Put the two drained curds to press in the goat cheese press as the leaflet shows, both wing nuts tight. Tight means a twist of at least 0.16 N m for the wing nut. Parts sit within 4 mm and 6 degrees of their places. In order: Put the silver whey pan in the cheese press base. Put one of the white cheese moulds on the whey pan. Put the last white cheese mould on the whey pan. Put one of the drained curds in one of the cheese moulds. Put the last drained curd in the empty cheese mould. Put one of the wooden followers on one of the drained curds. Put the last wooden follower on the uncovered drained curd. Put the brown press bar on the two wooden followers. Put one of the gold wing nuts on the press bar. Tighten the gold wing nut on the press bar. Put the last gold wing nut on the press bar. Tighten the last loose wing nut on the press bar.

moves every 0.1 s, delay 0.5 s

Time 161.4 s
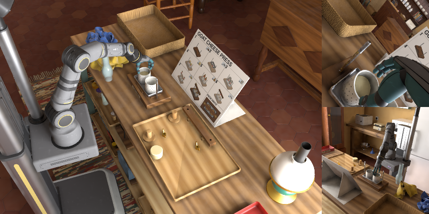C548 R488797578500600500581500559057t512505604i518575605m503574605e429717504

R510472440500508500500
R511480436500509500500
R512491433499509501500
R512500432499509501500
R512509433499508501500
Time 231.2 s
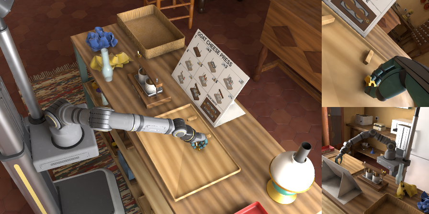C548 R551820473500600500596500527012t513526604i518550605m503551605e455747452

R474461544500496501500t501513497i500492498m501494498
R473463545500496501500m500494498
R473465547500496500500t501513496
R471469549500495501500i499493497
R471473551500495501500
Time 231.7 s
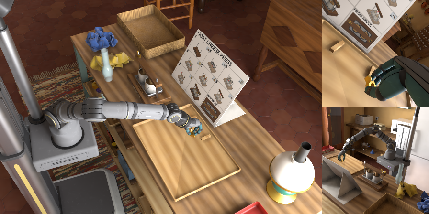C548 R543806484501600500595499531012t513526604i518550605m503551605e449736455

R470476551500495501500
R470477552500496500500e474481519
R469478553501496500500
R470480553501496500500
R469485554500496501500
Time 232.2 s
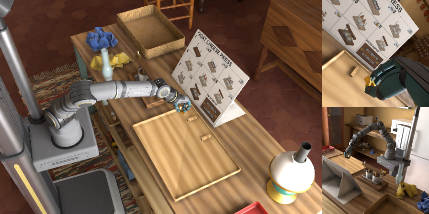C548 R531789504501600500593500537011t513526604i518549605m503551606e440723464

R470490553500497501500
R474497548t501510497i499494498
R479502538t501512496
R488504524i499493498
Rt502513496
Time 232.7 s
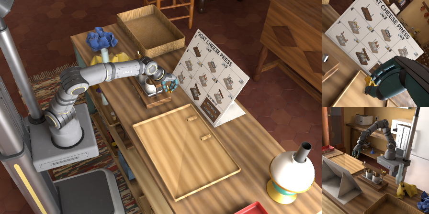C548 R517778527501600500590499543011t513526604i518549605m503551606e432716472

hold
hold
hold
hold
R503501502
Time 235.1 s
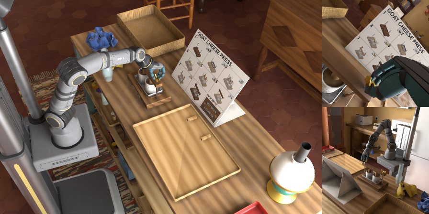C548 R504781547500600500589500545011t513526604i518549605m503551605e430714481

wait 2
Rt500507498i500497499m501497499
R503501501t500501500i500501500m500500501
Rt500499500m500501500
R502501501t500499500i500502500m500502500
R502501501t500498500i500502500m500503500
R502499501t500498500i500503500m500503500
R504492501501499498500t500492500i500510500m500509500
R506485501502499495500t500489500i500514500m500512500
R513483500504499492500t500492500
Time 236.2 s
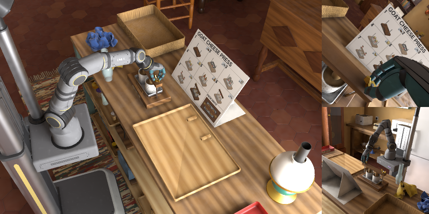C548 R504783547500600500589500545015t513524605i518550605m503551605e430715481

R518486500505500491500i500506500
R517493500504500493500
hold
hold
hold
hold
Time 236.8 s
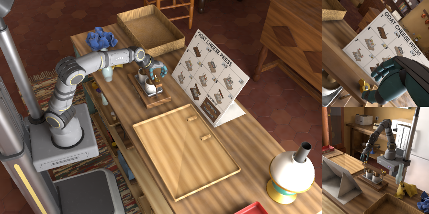C548 R506778546505600502589495546037t513514605i518564605m503564605e428714481

Rt504502500i500504500m500501500
Rt525515498i501516499m500510501
Rt542533488i502533493m500528501
Rt540550473i504547479m500547492
Rt517557463i504535481m501546485
Rt491548466m501530485
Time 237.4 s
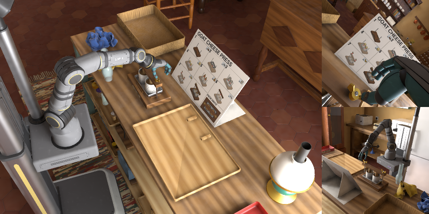C548 R509776546511599506588488545040t513513605i518565605m503565605e427713481

Rt489526480i501507493m501513490
Rt494507495i499500500m500503497
Rt500494505i494482514m499483509
Rt495482511i492453523m499444512
Rt484471510i494432517m501420485
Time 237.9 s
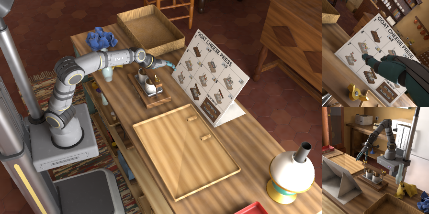C548 R509776546511599506588488545034t562569575i522614588m503616597e427713481

Rt474464501i498441505m502435464
Rt474469494i500465498m502468463
Rt482479496m501493481
Rt491490496m500498494
Rt498497498m500500495
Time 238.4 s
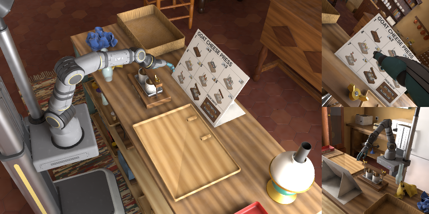C548 R509776546511599506588488545000t548574572i515588604m503586605e427713481

R503506501t499498498
R503515499t498499499i500499500
R502519496t498499499
R501516492
R498509488
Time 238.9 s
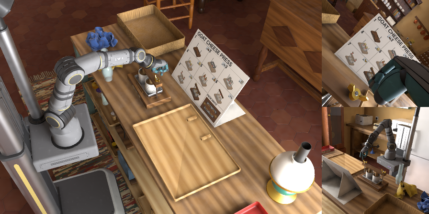C548 R509776546511599506588488545000t519539569i514542605m505536566e427713481

R491504484
R485503487e466490503
R480506496e463491513
R480507506e461493526
R483501522495497496500i500497499e456496545
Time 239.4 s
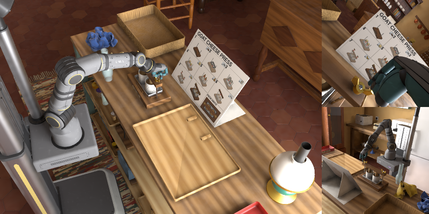C548 R509781544511599506588488545000t518537567i514540605m505537562e427713481

R495503528498500499500e471501546
R507504531501502501500
R518507526i500499500
R524505521502501502500
R530503511
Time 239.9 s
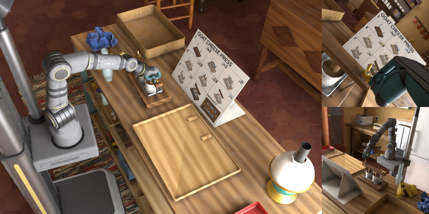C548 R500781540511599506588487546000t518537567i514542605m505537562e416710483

R534503500i499503501
R531502485
R522502475i499504502
R508501469
R495501470i499504501
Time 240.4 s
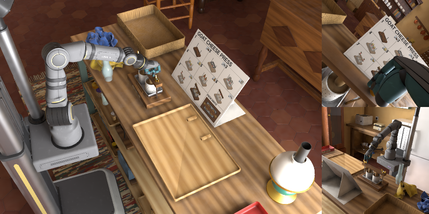C548 R502782551511599505589488545000t518537567i515537603m505537562e410712501

R482502479
R476504492499500500500i499503501
R476505509i499503501
R484505522
R498504531500500501500i500499500e499501508
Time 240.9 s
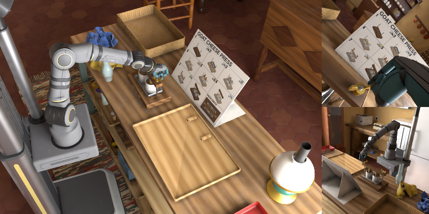C548 R510782543511599505589488545000t518537567i515540604m505537562e416713503

R511503533e501504526
R525504527i500498499
R532503516i500499500
R535503499i500499500
R530502485e508503504
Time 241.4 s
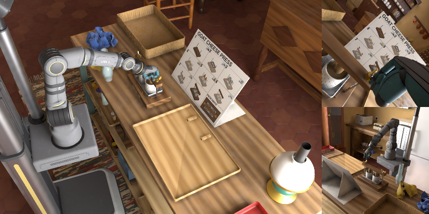C548 R498782543512599505589487545000t518537567i514544606m505537562e411710490

R520502473i500501500e500497491
R507502469i500503501
R493502471i500502501
R482503479i499503501
R476504495
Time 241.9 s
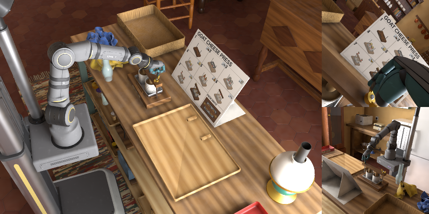C548 R507782550511599505589488545000t518537567i515538604m505537562e415713503

R477505509
R485505524
R497504531i500497499e498501509
R512503532i500497499e501505527
R525503526i500498499
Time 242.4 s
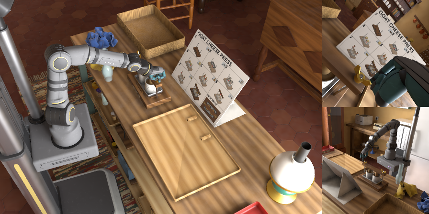C548 R505782540512599505589487544000t517537567i514543605m505537562e414711497

R534504513i500499500
R535503499i500499500e512506514
R529503483i500501500e507502502
R519502473i499503501e501497489
R505502468
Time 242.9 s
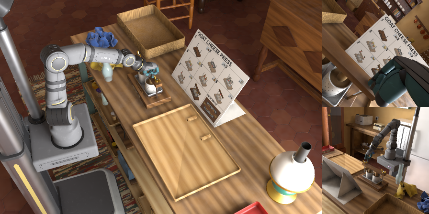C548 R500782549511599505589488544000t517537567i515539604m505537562e411711496

R493502471i499505502
R481503482i499503501
R476504496i499503501
R477505512
R486505524i500499500
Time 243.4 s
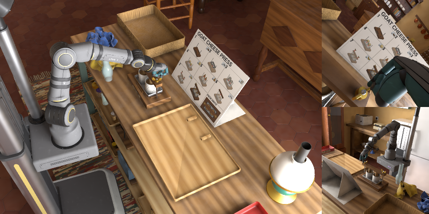C548 R510783546511599505589488545000t517537567i515537604m505537562e417714504

R500504531e498502511
R513503532i500497499
R526503524i500498499
R533503512i500499500
R533503496i500499500e511504511
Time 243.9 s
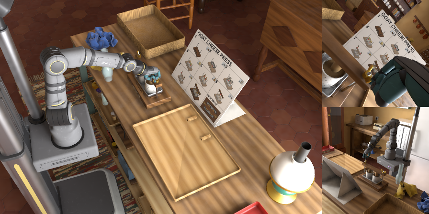C548 R500782541512599505589487544000t517537567i514544606m505537562e411710492

R527502483e506500499
R514502475i500502501e497495487
R504502474i499504501e492493480
R500502482
R501498491i499503501
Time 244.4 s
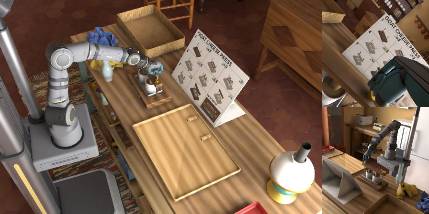C548 R505783551511599504589488545000t517537567i515537604m505537562e414713502

R504486497
R506478498
R505481500
R505492501i500498499
hold
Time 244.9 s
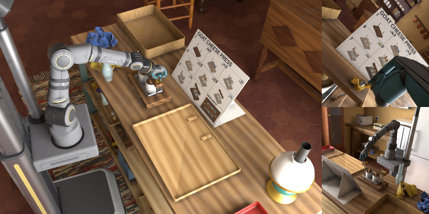C548 R508783543511599505589488545000t517537567i514541605m505537562e416713501

hold
Ri500499500
hold
Rt500500510i499509503m500500506
Rt498491527i500526504m499504521
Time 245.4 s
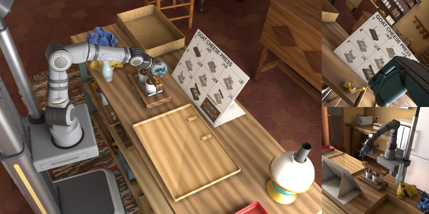C548 R509776543511599505589488545000t517537567i514541605m505537562e414712499

Rt496469536i500537502m499525538
Rt496455526i502539498m500544535
Rt497461510m501546521
Ri502514496m500528506
Rt500491498i502506498m499516500
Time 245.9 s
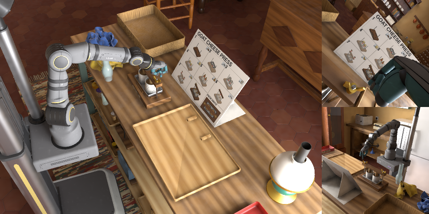C548 R509776543511599505589488545000t517537573i514544606m505536566e414712499

hold
Rt506505501m499493500
Rt507506501i501503499m499492501
Rt507506501i501503499m499492501
Rt505506500m500492500
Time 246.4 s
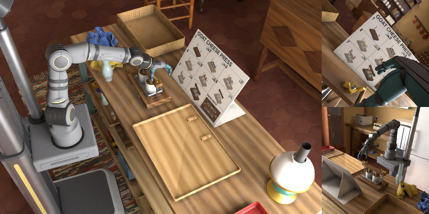C548 R509776543511599505589488545080t513492604i516586605m505583605e414712499

Rt504505500i501503499m500492500
Rt504504500m500492500
Ri500503499m500493500
Rt503501500i500503499m500493500
Rt503500500i500503499m500494500
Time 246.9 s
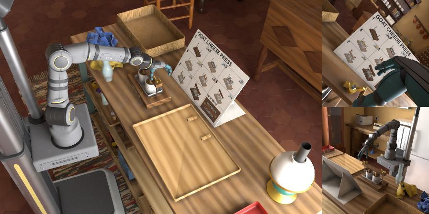C548 R509776543511599505589488545074t520496604i518587605m503580606e414712499

Rt503500500i500503499m500494500
Rt503500499i500503498m500494499
Rt503500499m500496499
Ri500503499
Rt502500500
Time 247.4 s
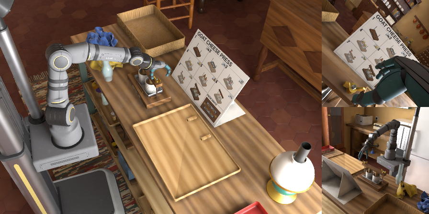C548 R509776543511599505589488545065t525501604i518590604m503567606e414712499

R504503500500499500500t507500499i501505498
R500507501501494499500i501506497
R496511501503489497500t506500499i501506497
R494514501504486496500t506500499i500505497
R494515500504486495500t506500498i500505497
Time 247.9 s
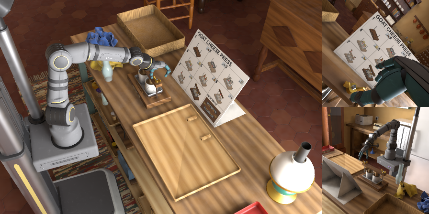C548 R509776543511599505589488545063t529501603i518592603m503561605e414712499

R496517500503489496500t506500498i500505497
R498519499502492497500t504500499
R501515499i500505497
Ri500504497
hold
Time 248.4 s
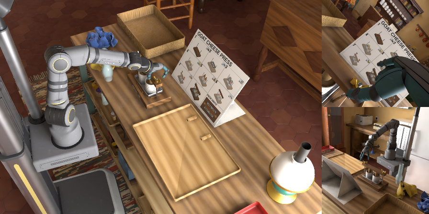C548 R506779543514599509582483555066t538501602i519598600m503561605e414711495

hold
Ri501504498
hold
Ri500502498
R502504499
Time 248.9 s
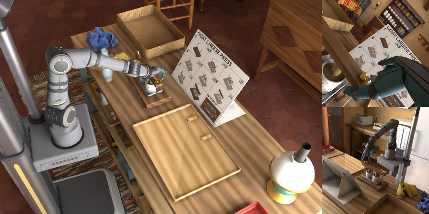C548 R504783544516598513576479562068t543501601i519602598m503561605e415711494

hold
Ri500500501
R502503500i500499501
Ri500500501
Ri500501500
hold
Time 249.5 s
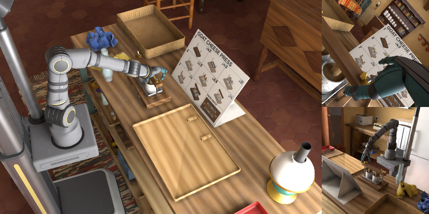C548 R504784544516598513576479562069t543501601i519604596m503561605e415711494

Rt498512501m500494502
Rt496521502m500488496
Rt496521501m500488496
Rt496522498m500489495
Rt497522496m501489495
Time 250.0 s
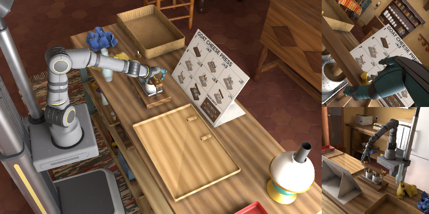C548 R504784544516598513576479562069t543501601i519604597m503561605e415711494

Rt498521494m501489494
Rt498519494m501490495
Rt498519492
Rt498518492
Rt497518492
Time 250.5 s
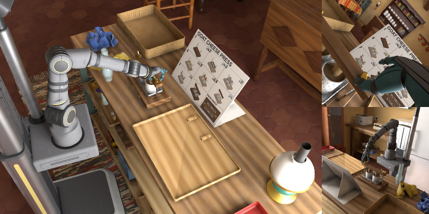C548 R504784544516598513576479562040t539526601i519604596m503553604e415711494

Rt497518492
Rt497518492
Rt497518492
hold
R504502500500503501500e493498495
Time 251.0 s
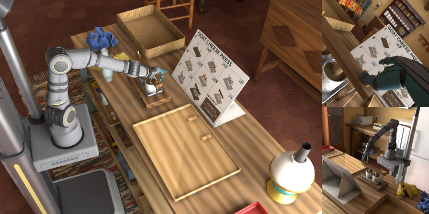C548 R504784543516598513576479562026t538539599i519604596m504551603e415711494

R504503500500508501500e491498496
R504503500500513500500
R505503501500515500500
R505503502501515500500
R506503502501512500500
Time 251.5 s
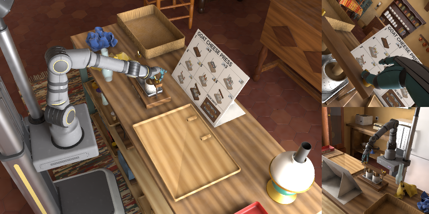C548 R504784543516598513575479562023t538542600i519604596m504550603e415711494

R507503502501509499500
Rt504516490
hold
hold
Rt502517489
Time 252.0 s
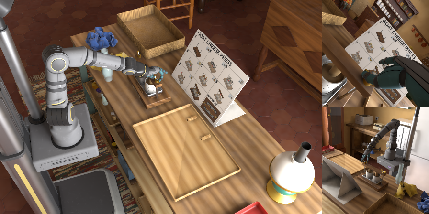C548 R503784543517598510585480549024t537542600i519604596m504553604e412711495

hold
Rt502517489e499499495
hold
Rt500515491m500490495
Rt500507496m500495498e500499495
R508502503t500499500m500499500
